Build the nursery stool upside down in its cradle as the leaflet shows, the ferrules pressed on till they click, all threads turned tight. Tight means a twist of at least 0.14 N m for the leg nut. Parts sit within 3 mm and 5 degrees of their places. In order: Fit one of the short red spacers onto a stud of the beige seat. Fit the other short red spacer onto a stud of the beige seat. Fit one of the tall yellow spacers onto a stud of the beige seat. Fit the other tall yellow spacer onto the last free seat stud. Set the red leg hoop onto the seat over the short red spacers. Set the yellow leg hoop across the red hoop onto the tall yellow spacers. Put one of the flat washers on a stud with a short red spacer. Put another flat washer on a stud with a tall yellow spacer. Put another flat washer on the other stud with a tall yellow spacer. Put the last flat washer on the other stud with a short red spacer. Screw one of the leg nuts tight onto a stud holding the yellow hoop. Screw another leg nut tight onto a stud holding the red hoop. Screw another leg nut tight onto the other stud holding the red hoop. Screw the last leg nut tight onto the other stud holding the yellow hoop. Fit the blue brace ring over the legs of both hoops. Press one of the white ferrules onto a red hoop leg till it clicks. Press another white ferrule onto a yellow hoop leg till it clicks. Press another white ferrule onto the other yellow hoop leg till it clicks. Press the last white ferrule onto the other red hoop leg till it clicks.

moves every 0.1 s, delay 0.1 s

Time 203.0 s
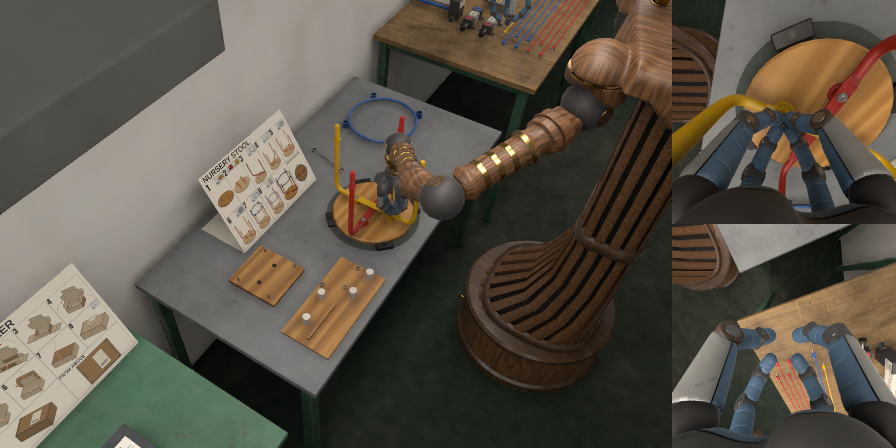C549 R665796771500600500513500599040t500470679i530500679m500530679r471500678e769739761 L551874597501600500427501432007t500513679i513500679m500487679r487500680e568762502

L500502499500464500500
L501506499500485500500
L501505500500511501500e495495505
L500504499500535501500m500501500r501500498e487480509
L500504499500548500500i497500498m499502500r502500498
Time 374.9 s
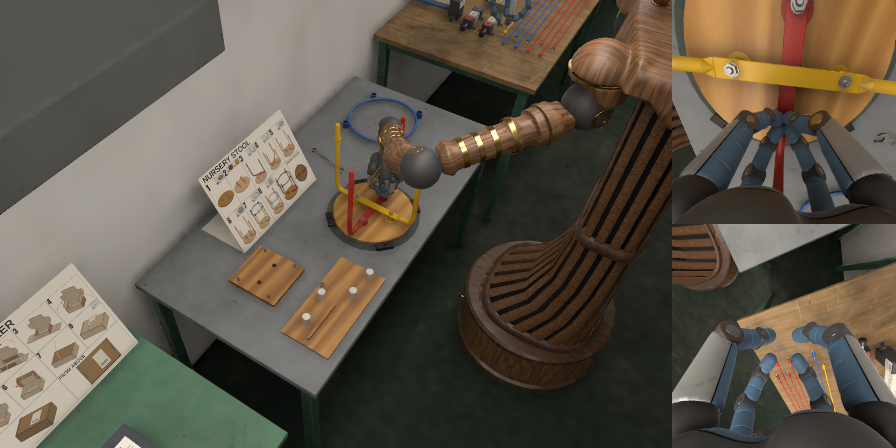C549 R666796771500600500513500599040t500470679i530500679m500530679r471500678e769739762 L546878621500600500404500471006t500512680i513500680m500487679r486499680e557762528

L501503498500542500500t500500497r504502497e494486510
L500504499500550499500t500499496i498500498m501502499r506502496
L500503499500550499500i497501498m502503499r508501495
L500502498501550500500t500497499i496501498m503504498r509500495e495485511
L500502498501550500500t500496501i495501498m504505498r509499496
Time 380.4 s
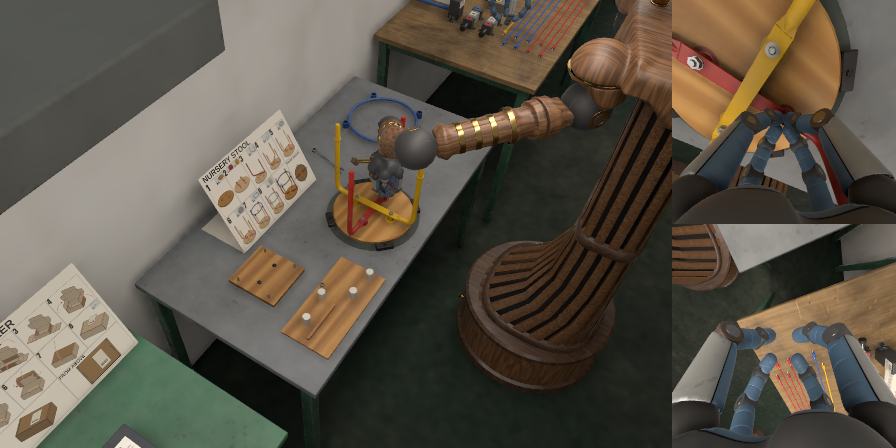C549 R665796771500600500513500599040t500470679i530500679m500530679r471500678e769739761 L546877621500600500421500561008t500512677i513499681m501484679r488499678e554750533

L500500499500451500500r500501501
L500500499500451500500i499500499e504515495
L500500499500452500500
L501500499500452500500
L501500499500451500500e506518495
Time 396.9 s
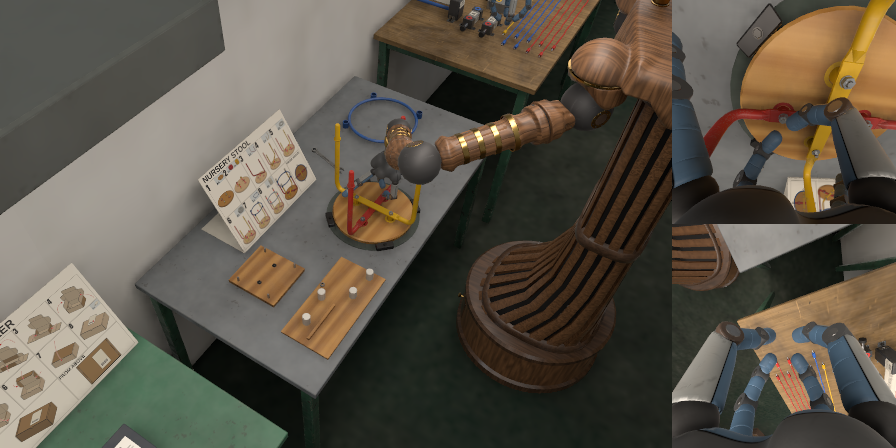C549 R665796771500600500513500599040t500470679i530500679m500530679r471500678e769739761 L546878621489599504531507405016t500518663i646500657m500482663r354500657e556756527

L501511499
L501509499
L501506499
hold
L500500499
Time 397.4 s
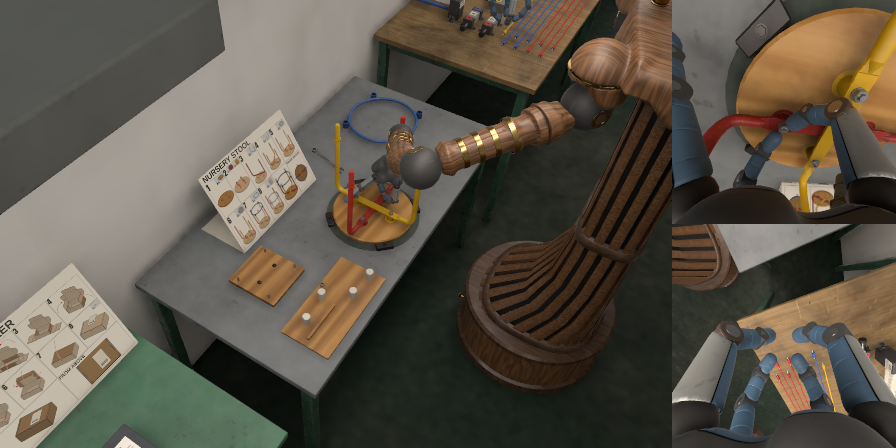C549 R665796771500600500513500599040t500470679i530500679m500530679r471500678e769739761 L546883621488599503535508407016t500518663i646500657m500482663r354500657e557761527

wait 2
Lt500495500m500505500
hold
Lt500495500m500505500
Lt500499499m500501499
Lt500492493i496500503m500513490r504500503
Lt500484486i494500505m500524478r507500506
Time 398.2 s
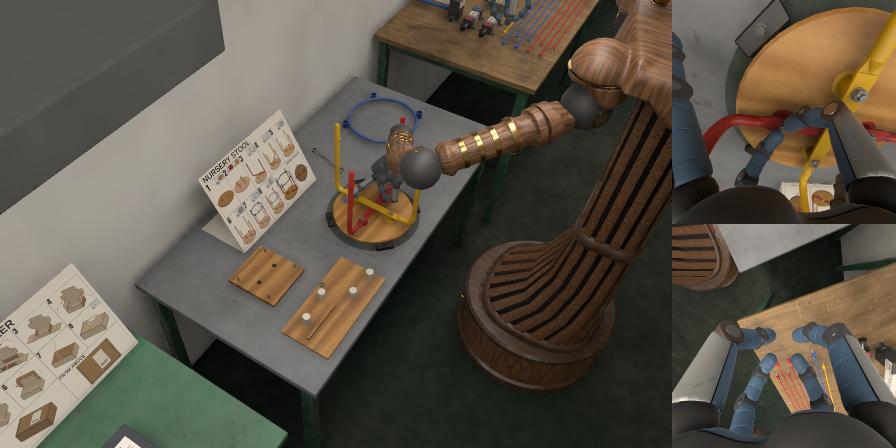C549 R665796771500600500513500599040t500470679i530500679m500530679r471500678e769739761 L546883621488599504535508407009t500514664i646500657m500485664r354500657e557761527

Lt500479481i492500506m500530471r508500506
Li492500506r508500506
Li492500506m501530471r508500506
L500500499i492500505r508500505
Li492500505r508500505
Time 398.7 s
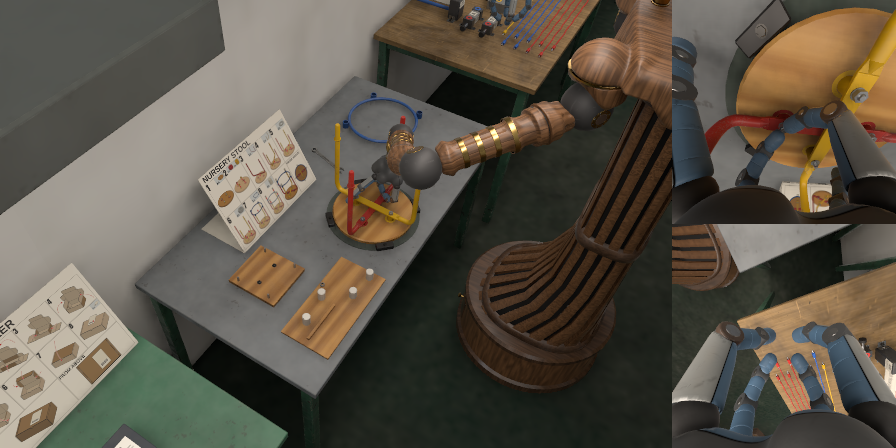C549 R665796771500600500513500599040t500470679i530500679m500530679r471500678e769739761 L546883621488599503535508407006t500513662i635500665m499487662r365500666e557761527

Li492500505r508500505
Li493500504m502531471r508500504
Li493500504r508500504
Li493500504r507500504
hold
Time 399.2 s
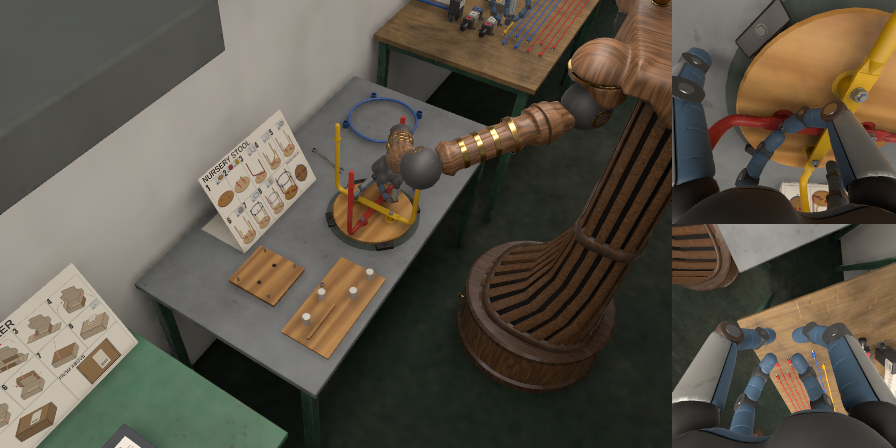C549 R665796771500600500513500599040t500470679i530500679m500530679r471500678e769739761 L546883621488599503535508407006t500513662i624500672m499487662r378500673e557761527

Li494500503r505500503
hold
hold
Li512500492r489500493
Li514500492r488500493
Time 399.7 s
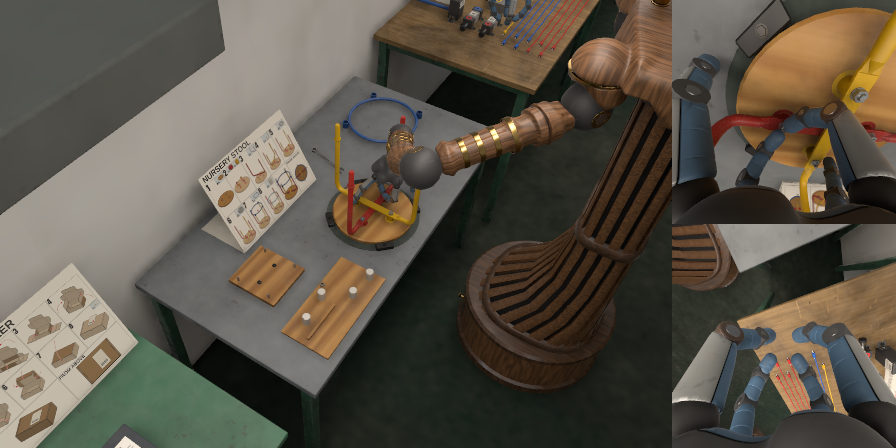C549 R665796771500600500513500599040t500470679i530500679m500530679r471500678e769739761 L546883621488599503535508407006t500513662i616500676m499487663r384500677e557761527

Li515500491r487500492
Li514500490r487500491
Li511500492r488500491
Lr491500493
hold
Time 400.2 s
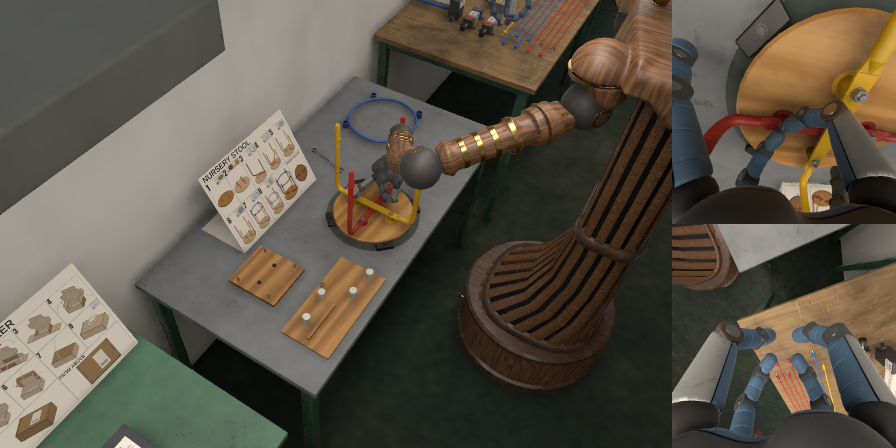C549 R665796771500600500513500599040t500470679i530500679m500530679r471500678e769739761 L546883621488599503535508407006t500513662i637500663m499487663r365500665e557761527

hold
hold
L500500499501504500500
L500500499501508500500
L500500499500509500500e497493505
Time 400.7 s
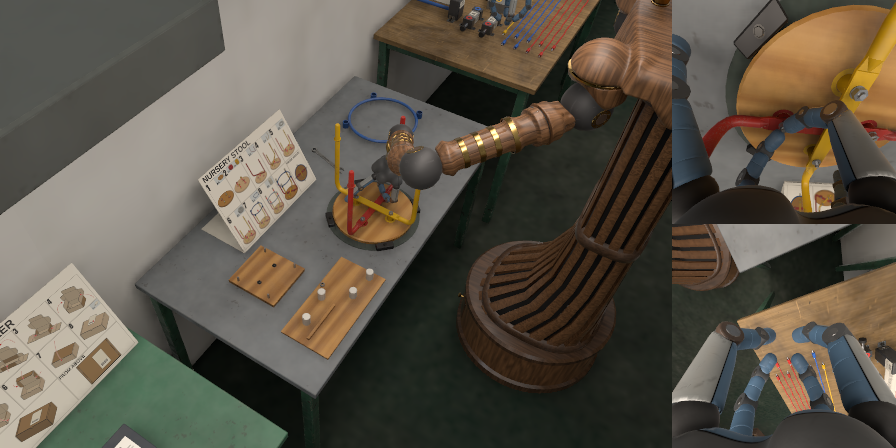C549 R665796771500600500513500599040t500470679i530500679m500530679r471500678e769739761 L546883621488599505531508405006t500513662i640500661m499487663r360500661e557761527

L500500499500509500500
L500500499500509500500
L500500499500509500500
L500500498500509500500
L500500499500509500500
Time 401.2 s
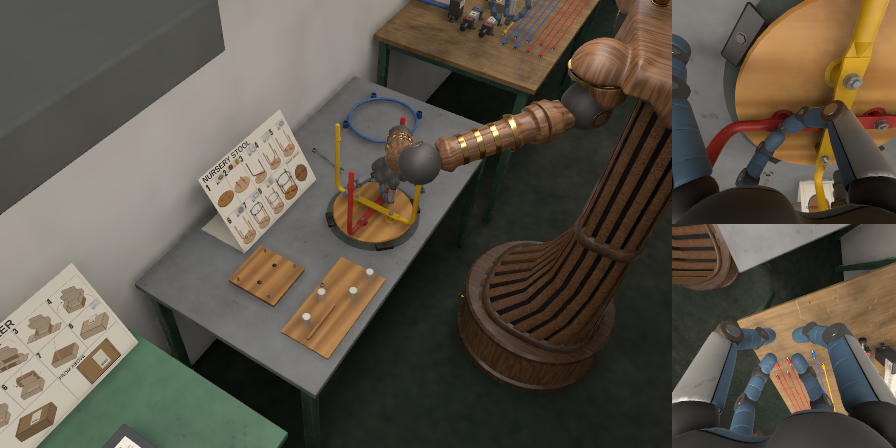C549 R665796771500600500513500599040t500470679i530500679m500530679r471500678e769739761 L546883621489599506514508401006t500513663i640500661m499487663r360500661e556758528

L500500499500508500500
L500500499501508500500
L500500499501509500500
L500500499500509501500
L500500499500509501500e497493506
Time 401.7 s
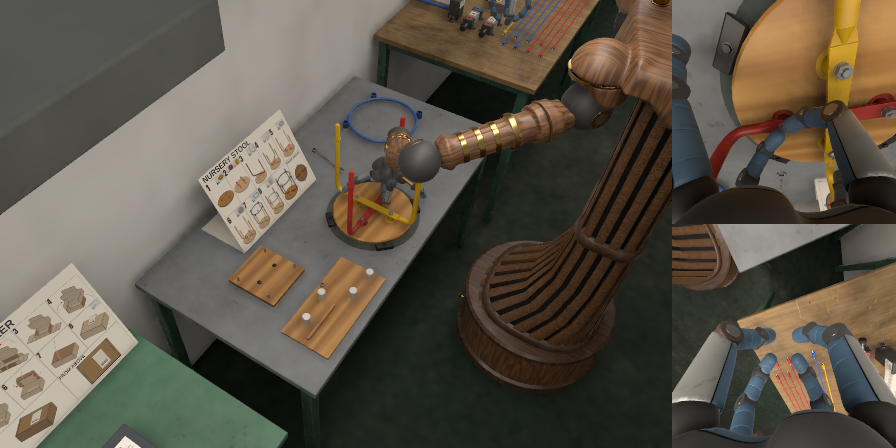C549 R665796771500600500513500599040t500470679i530500679m500530679r471500678e769739761 L546883621490599509497508400006t500513663i640500661m499487663r360500661e556756528

L500500499500509500500
L500500499500509500500
L500500499500510499500r500495500
L500501499500511499500r499490499
L500501499500511499500r498491498
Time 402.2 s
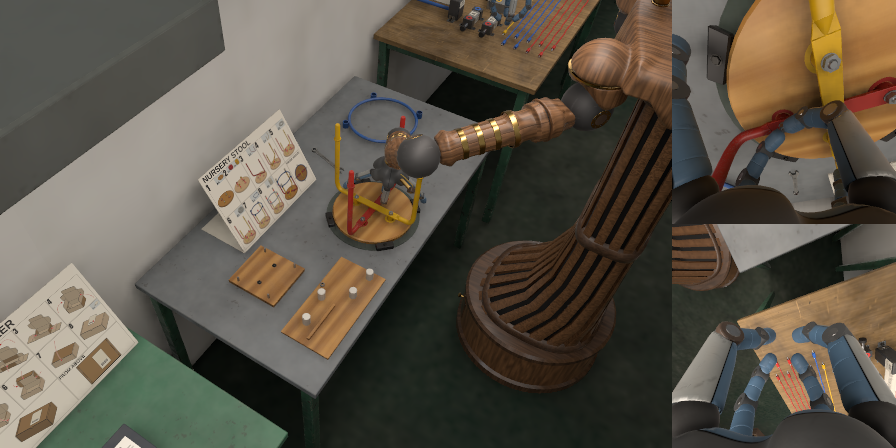C549 R666796771500600500513500599040t500470679i530500679m500530679r471500678e769739762 L546883621490599510481508402006t500513663i640500661m499487663r362501662e555752529

L500501499499510498500r498496498
L500501499499510499500r499503499
L500501499500510500500r499506500
L500501499500509500500
L500501499500509500500
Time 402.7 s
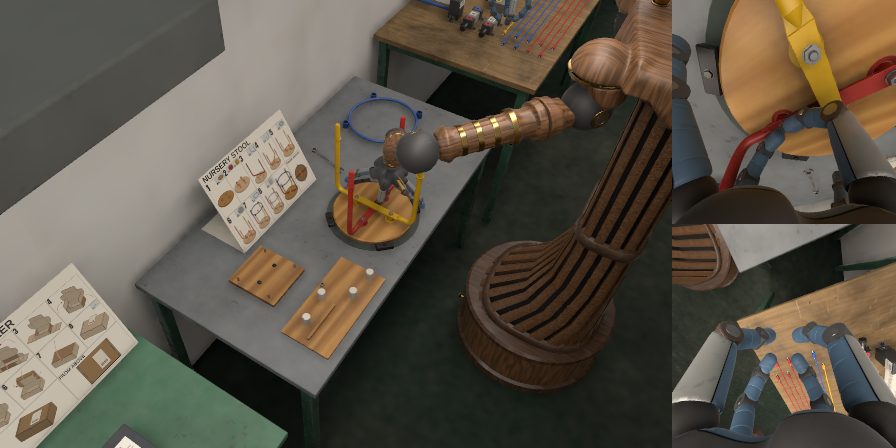C549 R665796771500600500513500599040t500470679i530500679m500530679r471500678e769739761 L546883621493599511463508407006t500513663i640500661m499487663r360499660e554750530

L500501499500509500500
L500501499500509500500
L500501499500509500500
L500501499500510500500
L500500499500510500500e500502501
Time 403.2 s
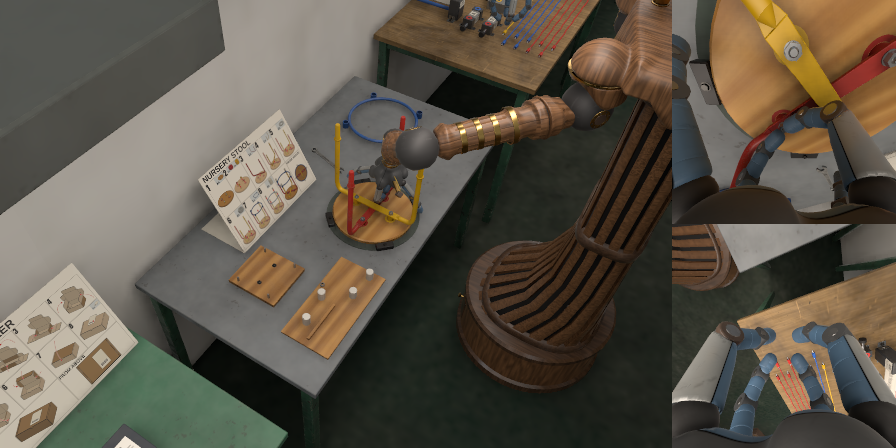C549 R665796771500600500513500599040t500470679i530500679m500530679r471500678e769739761 L546883621495599512448508415006t500513663i640500661m499487663r359500660e554748531

L500500499500509500500e502509497
L500501499500509500500
L500501499500509500500
L500500499500509500500
L500500499500509500500
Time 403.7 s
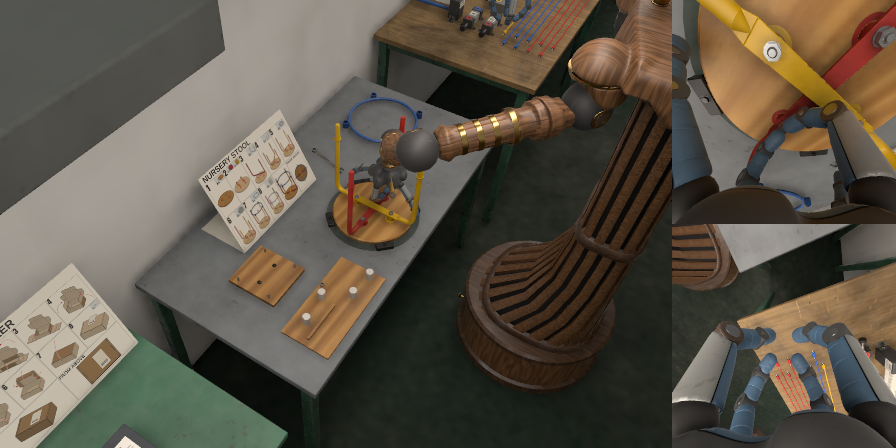C549 R666796771500600500513500599040t500470679i530500679m500530679r471500678e769739761 L546883621497599513434508425006t500513663i640500661m499487663r359500660e554749530

L500501499500510500500
L500501499500510500500
L500501499500509500500
L500501499500509500500
L500501499500509500500
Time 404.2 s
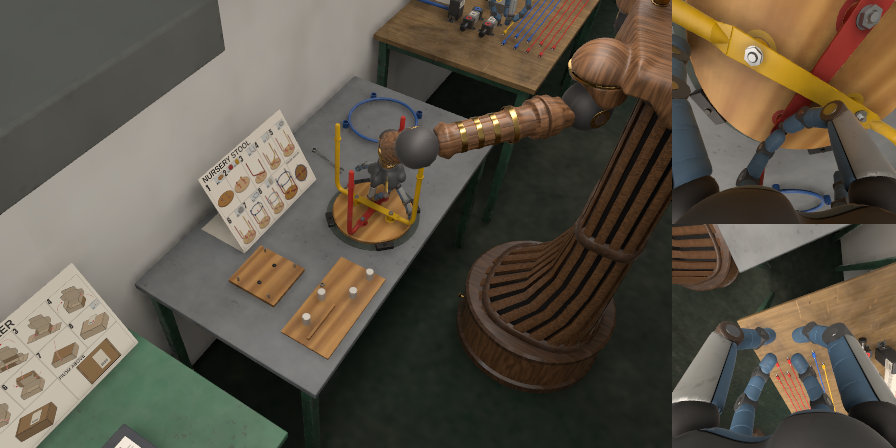C549 R666796771500600500513500599040t500470679i530500679m500530679r471500678e769739761 L546883621500599513422508438007t500513663i640500661m498487663r359500660e554747531

hold
L500501499500502500500
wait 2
Lt500489491m502518486
Lt500499500m500501500
Lt500501500m500499500
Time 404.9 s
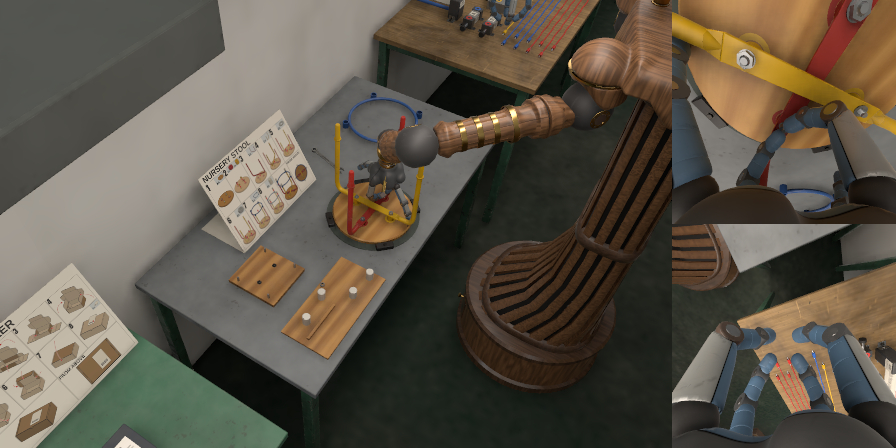C549 R666796771500600500513500599040t500470679i530500679m500530679r471500678e769739761 L547883621501599513418508443007t500513663i640500661m497486663r359500660e554746531

Lt500502500m500498500
Lt500503500m500497500
Lt500503500m500497500
Lt500503500m500497500
L501499499
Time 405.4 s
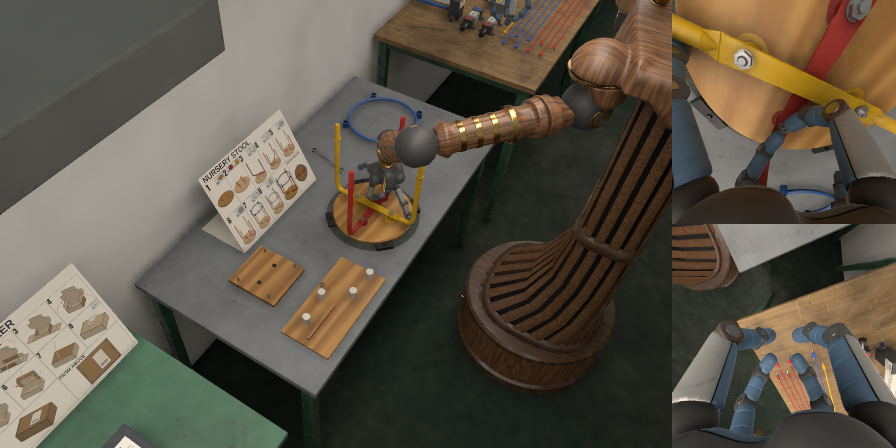C549 R665796771500600500513500599040t500470679i530500679m500530679r471500678e769739761 L546883621501599513418508443013t500516663i640500661m497483663r359500660e554747531

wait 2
Li502500499m501500500r498500499
hold
L500498499
L500496499
L501493499499500500500i502500499m501500500r498500499
L501491500497500500500i503500498
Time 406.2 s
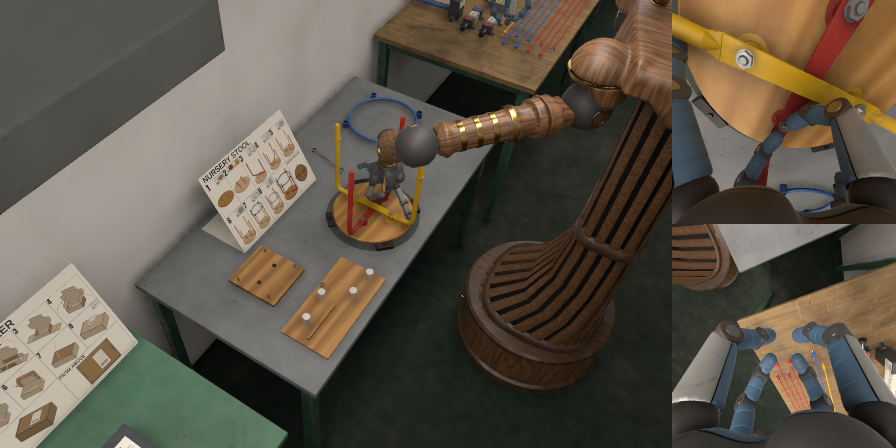C549 R665796771500600500513500599040t500470679i530500679m500530679r471500678e769739761 L546882621501599512418508443016t500518663i642500660m498482663r357500659e554746531

L501489500495500500500m502500500r498500499
L500488500494500500500
L500488501494500500500i501500499
L500489500494500500500
L501492500496501500500
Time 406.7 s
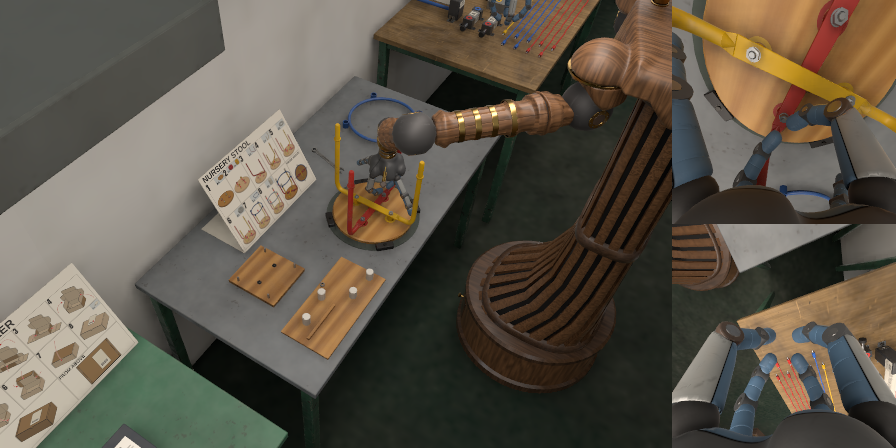C549 R665796771500600500513500599040t500470679i530500679m500530679r471500678e769739761 L546876621501600503418502442016t500518663i645500658m500482663r354500658e552741536

hold
hold
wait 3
L500500498
L500501498
hold
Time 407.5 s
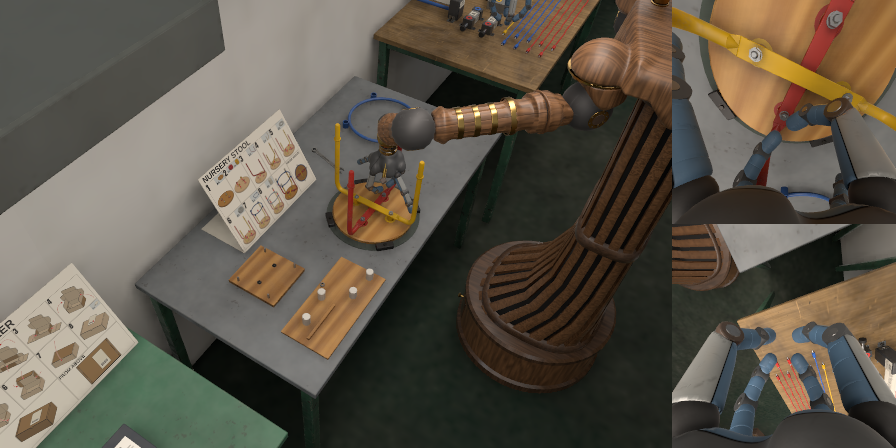C549 R665796771500600500513500599040t500470679i530500679m500530679r471500678e769739761 L546875621501600500418501443016t500518663i646500657m500482663r354500658e552739539

hold
hold
L501499499502493502500
L501499499504486504500e501500494
L501499498505483504500
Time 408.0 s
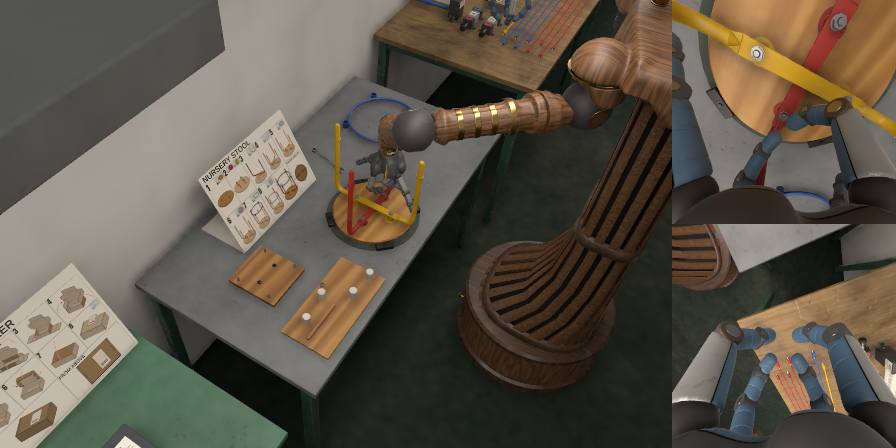C549 R665796771500600500513500599040t500470679i530500679m500530679r471500678e769739761 L546875621499600502422500437016t500518663i646500657m500482663r354500658e552740538

L502499498504483504500
L501500499504484504500
L501500499504484505500
L500500500502484503500m499500500
L501500501500484501500m498499500
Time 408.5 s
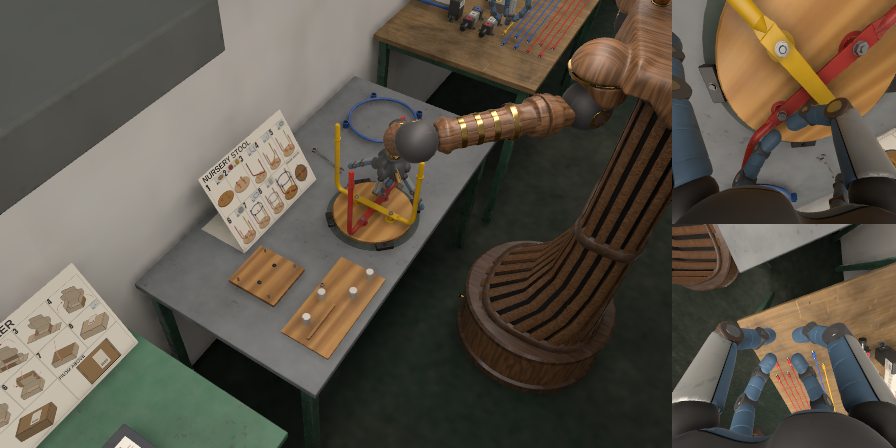C549 R665796771500600500513500599040t500470679i530500679m500530679r471500678e769739761 L547875620489599508446501416015t500518663i646500657m502484662r354500658e553742531

L501500501500483500500m497498501e500508504
L501499502500483500500m497497501
L501499501499484500500m498497502
L501500499499484500500m500499501
L501500499499484500500m501500500
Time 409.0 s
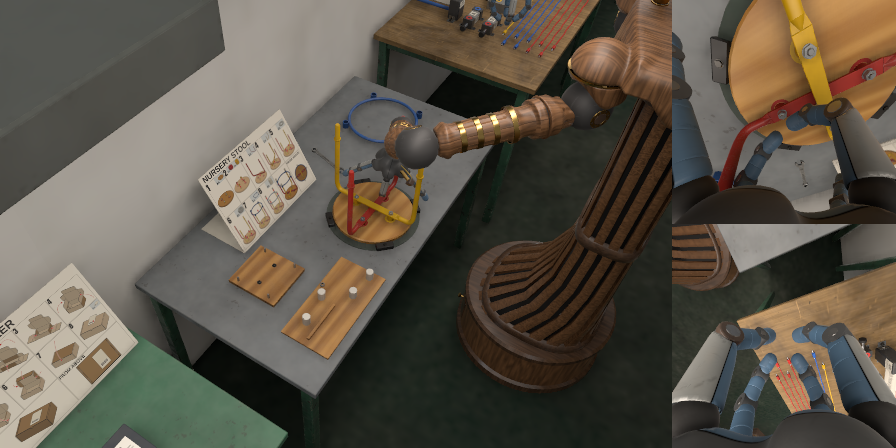C549 R666796771500600500513500599040t500470679i530500679m500530679r471500678e769739761 L546875621487599504475501403016t500518663i646500657m499482663r354500658e554747531

L500499499500484501500
L500499499500484501500e500507504
L501500499500484500500
L500500500500484500500
L500499499500484500500
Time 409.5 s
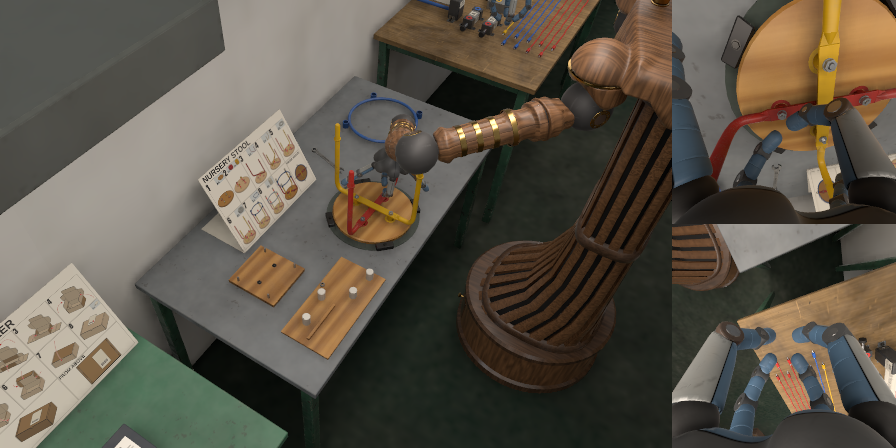C549 R665796771500600500513500599040t500470679i530500679m500530679r471500678e769739761 L546875621486599499510500400016t500518663i646500657m500482663r354500658e555753531

L501499499500485500500
L501501499500486500500e500506505
L500508500500491500500
L500514499
L500515499
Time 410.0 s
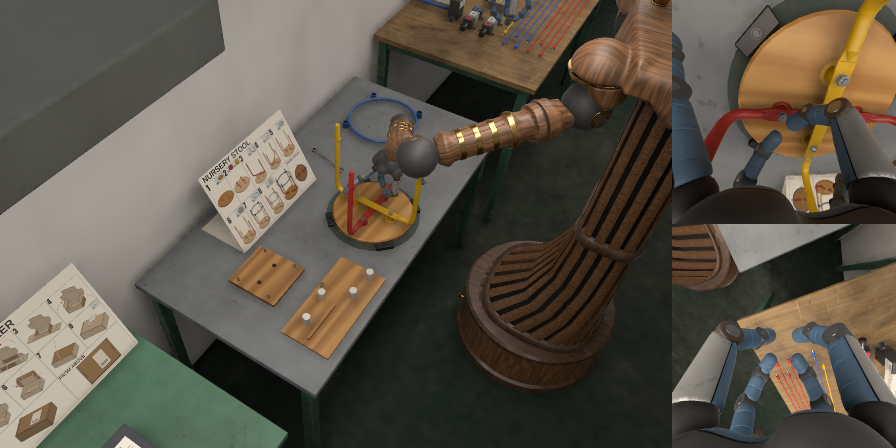C549 R666796771500600500513500599040t500470679i530500679m500530679r471500678e769739761 L546877621487599496530500405016t500518663i646500657m500482663r354500658e555756532

L500512499
L500509498
L501506499
hold
L501500499
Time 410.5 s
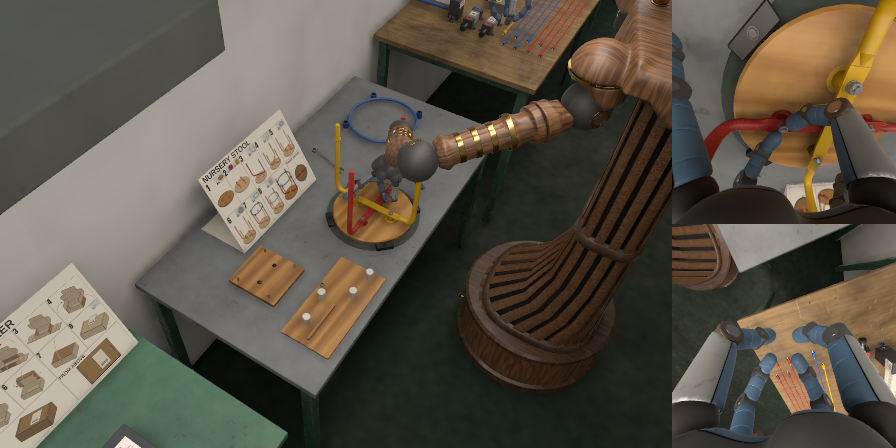C549 R665796771500600500513500599040t500470679i530500679m500530679r471500678e769739761 L546883621487599496529500404016t500518663i646500657m500482663r354500658e556760533

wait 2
Lt500497500m500503500
Lt500495500m500505500
Lt500495500m500505500
Lt500495500m500501500
Lt500496497i499500501m500507495r501500501
Lt500488489i496500504m500519484r506500505
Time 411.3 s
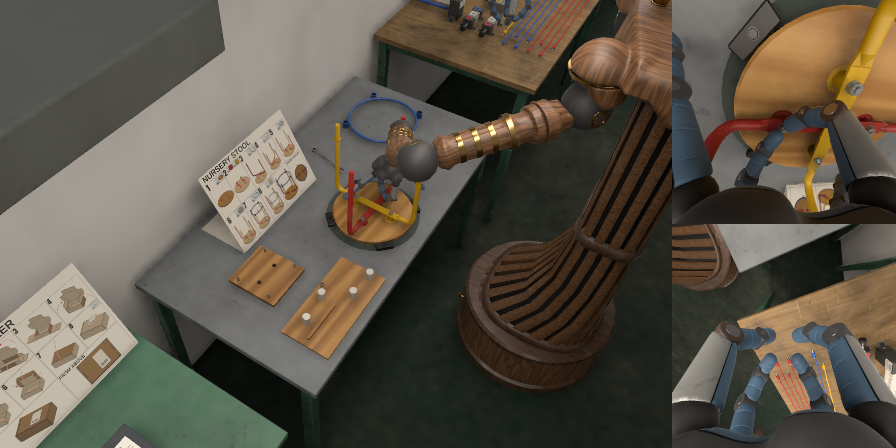C549 R665796771500600500513500599040t500470679i530500679m500530679r471500678e769739761 L546883621487599496529500404009t500513664i646500657m500485664r354500658e556760533

Lt500482482i493500506m500529472r508500506
Lt500484485i492500506m500527476r508500506
Lt500482485i492500506m500528475r508500506
Lt500482484i492500506m500529474r508500505
Li492500505m500529473r508500505
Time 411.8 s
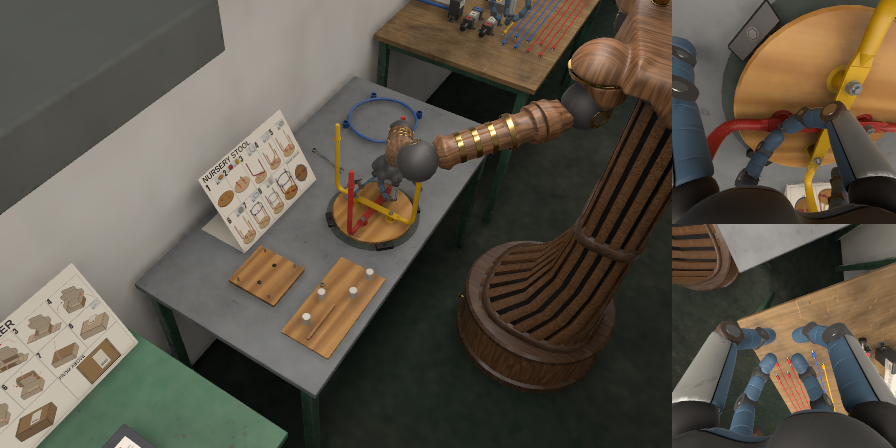C549 R665796771500600500513500599040t500470679i530500679m500530679r471500678e769739761 L546883621487599496529500404006t500512663i636500665m500486663r365500666e556760533

Lt500481483i492500505m500530472r508500505
Lt500481482i492500505m500530471r508500504
Lt500480482i492500505r508500504
Lt500480481i491500505m501531470r507500504
Li492500504m501532469
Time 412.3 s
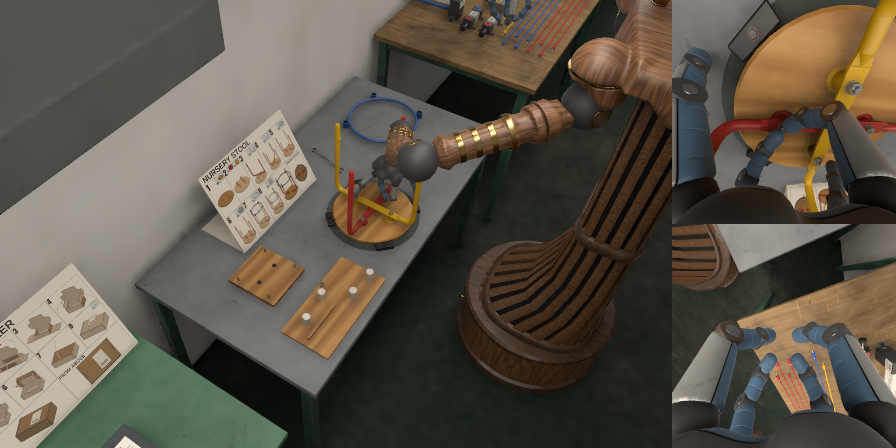C549 R665796771500600500513500599040t500470679i530500679m500530679r471500678e769739761 L546883621487599496529500404006t500512663i623500673m500486663r378500673e556760533

Li494500503r505500503
hold
hold
Li510500493r490500493
Li511500493r488500493
Li512500492r487500492
